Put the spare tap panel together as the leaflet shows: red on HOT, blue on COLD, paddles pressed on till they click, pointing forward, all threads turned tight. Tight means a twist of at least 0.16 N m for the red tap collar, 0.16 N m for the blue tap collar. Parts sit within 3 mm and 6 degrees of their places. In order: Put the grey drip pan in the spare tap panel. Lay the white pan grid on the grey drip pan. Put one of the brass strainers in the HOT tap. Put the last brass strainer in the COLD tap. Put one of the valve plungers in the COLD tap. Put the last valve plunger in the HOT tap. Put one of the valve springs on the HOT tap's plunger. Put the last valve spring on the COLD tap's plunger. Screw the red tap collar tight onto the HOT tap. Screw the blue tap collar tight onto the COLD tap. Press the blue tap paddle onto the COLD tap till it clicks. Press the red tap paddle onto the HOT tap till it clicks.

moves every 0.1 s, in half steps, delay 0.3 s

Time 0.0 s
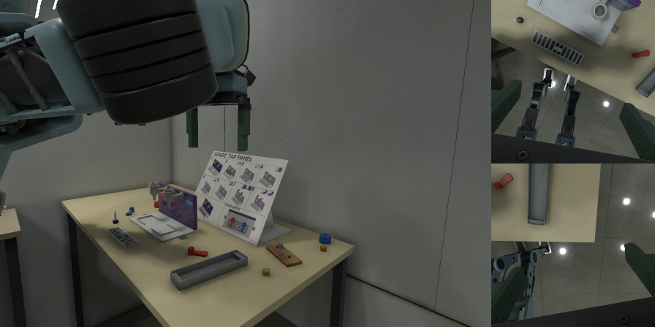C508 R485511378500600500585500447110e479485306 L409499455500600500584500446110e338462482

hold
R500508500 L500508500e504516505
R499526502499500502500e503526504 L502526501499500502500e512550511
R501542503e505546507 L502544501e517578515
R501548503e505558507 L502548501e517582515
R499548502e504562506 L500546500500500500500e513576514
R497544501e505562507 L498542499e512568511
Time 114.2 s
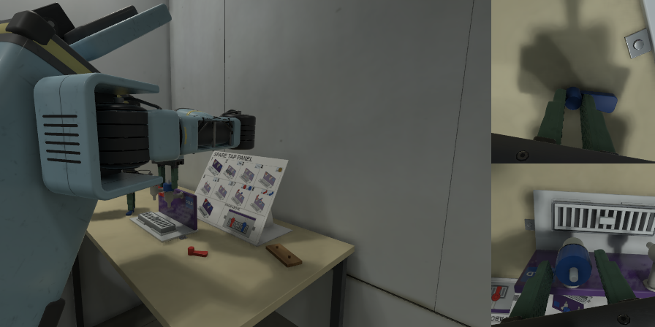C508 R434554476500600500406500533047e494504429 L377590525502600500511500401018e311519487

R500500500500400500476
R500500500500482500500e500496500
R500500500500570500500
R498500499500610500500
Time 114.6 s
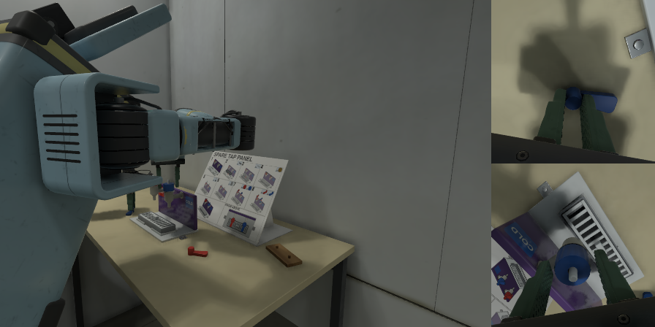C508 R434554476500600500414500449047e494504429 L377590525502600500511500401018e311519487

R498500499500616500500e500498500
R500500500500616500500
R500500500500618500500
R500500500500618500500e500494500
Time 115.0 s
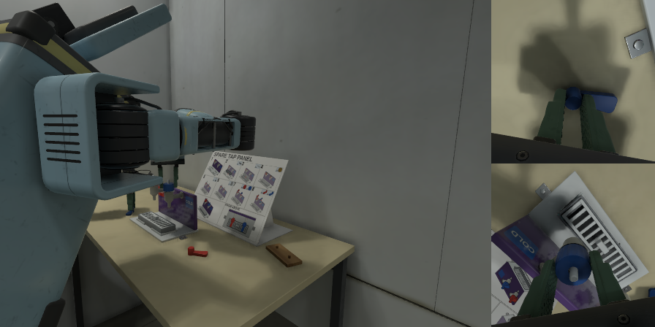C508 R434554476501600500401501484036e494504429 L377590525502600500511500401018e311519487

R500500500500616500500
R500500500500616500500
R500500500502618501500
R500500500502618501500e500496500
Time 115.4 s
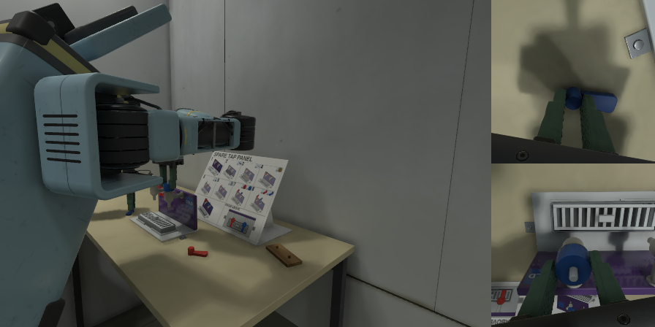C508 R434554476501600500426501567036e493503429 L377590525502600500511500401018e311519487

R500500500500618500500
R500500500502616501500
R500500500502616501500e500498500
R501500498500618500500
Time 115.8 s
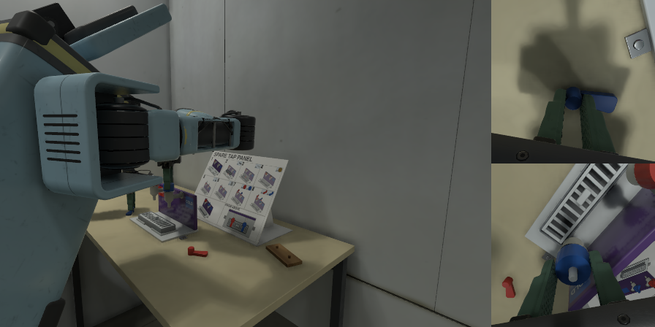C508 R434554476501600500505500600036e493503429 L377590525502600500511500401018e311519487

R501500498500618500500
R499500497500616500500e500496500
R499500497500616500500
R499500497500618500500
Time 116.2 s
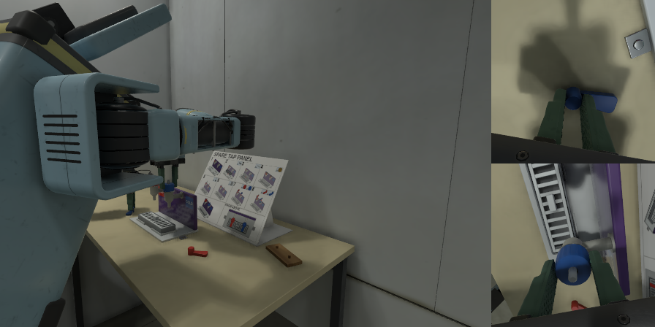C508 R434555476500600500581500559036e493503429 L377590525502600500511500401018e311519487

R499500497500618500500e500496500
R499500497500616500500
R499500497500616500500
R498500499500618500500e500498500
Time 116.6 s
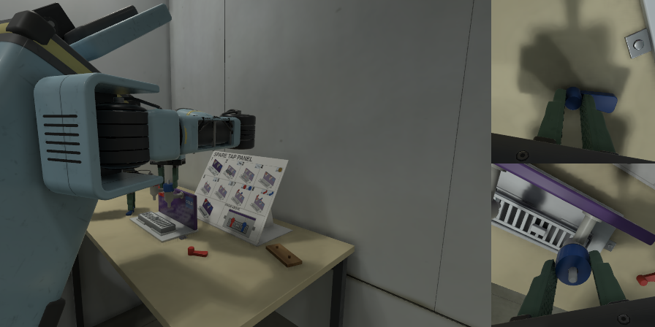C508 R434555476500600500597500475036e494503429 L377590525502600500511500401018e311519487

R498500499500618500500
R498500499500616500500
R498500499500600500511e501496498
R498500499500520500500
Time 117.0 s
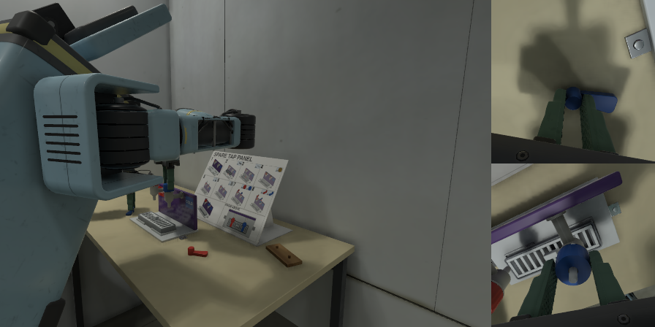C508 R434555476501600500531500405036e493502429 L377590525502600500511500401018e311519487

R500500500500436500500
R500502500500396500500
R500498500500388500500e504498497
R500500500500388500500
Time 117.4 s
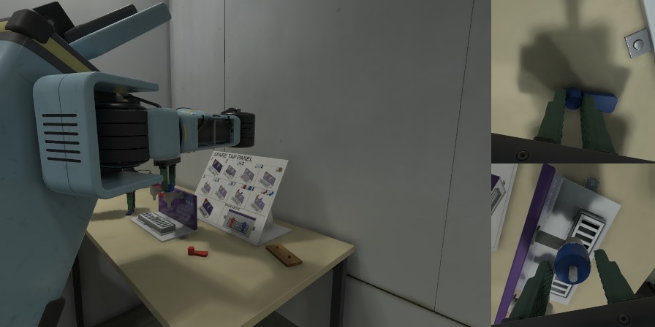C508 R434554476501600500485500401047e493502429 L377590525502600500511500401018e311518487

R500500500500388500500
R500500500500388500500e500498500
R500500500500388500500
R500500500500388500500
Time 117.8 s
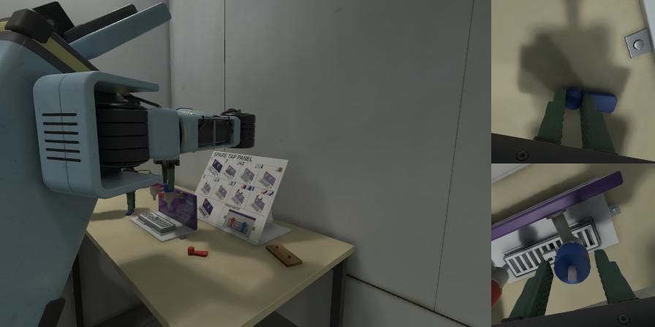C508 R434555476500600500562500421047e493503429 L377590525502600500511500401018e311519487

R500500500500388500500
R502500501500390500500e500496500
R500500500500390500500
R499500502501388498500
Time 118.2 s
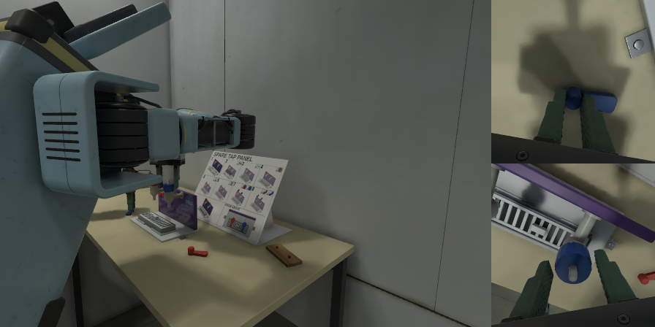C508 R434555476500600500600500506047e494504429 L377590525502600500511500401018e311519487

R500500500501388498500
R500500500500424500476e500498500
R500500500500510500500
R500500500500582500500
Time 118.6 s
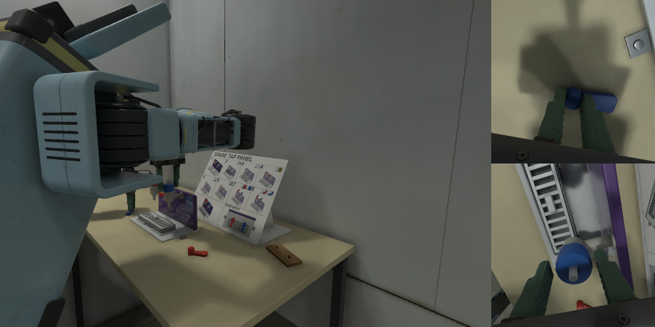C508 R434555476500600500570500571047e494503429 L377590525502600500511500401018e311519487

R498500499500608500500e500498500
R498500499500612500500
R498500499499612502500e500496500
R498500499499612502500
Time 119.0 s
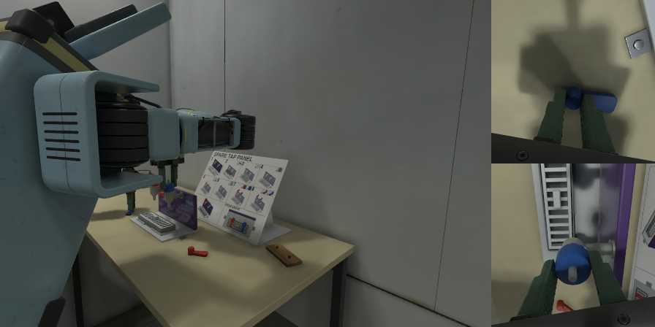C508 R434555476500600500568499573036e494503429 L377590525502600500511500401018e311519487

R498500499500612500500
R498500499499612502500e504498497
R498500499499612502500
R498500499500612500500
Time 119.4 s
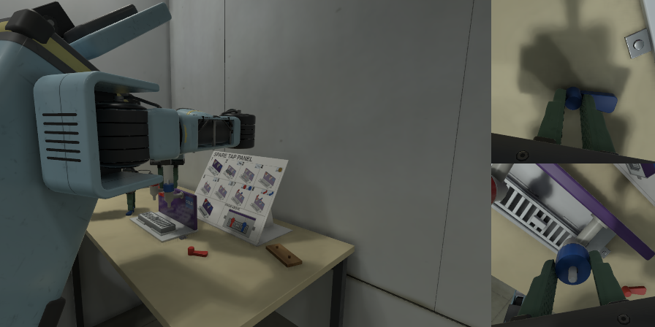C508 R434555476501600500599499487036e493503429 L377590525502600500511500401018e311519487

R498500499502612501500
R498500499502612501500e504496497
R498500499502612501500
R498500499502610501500
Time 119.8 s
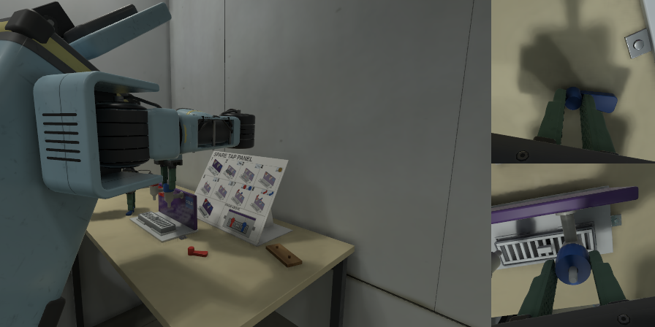C508 R434555476501600500555499417036e493503429 L377590525502600500511500401018e311519487

R498500499502582501500e504498497
R498500499502538501500
hold
hold
